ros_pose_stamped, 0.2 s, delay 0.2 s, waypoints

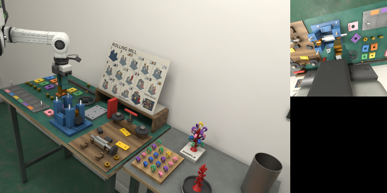R 665 159 206, 0 0 -100, -14 99 0, 23. Base. Camera 179 -851 741, 66 59 -46, 71 -70 12
pose: {position: {x: 0.6653, y: 0.1592, z: 0.2060}, orientation: {x: -0.068, y: 0.998, z: 0.001, w: 0.001}}
gripper: {position: 0.0229}
base: {forward: 0.0000, left: 0.0000, turn_left: 0.000}

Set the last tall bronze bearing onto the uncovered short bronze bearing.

pose: {position: {x: 0.6655, y: 0.1584, z: 0.1792}, orientation: {x: -0.068, y: 0.998, z: 0.001, w: 0.001}}
gripper: {position: 0.0000}
base: {forward: 0.0001, left: -0.0002, turn_left: 0.000}
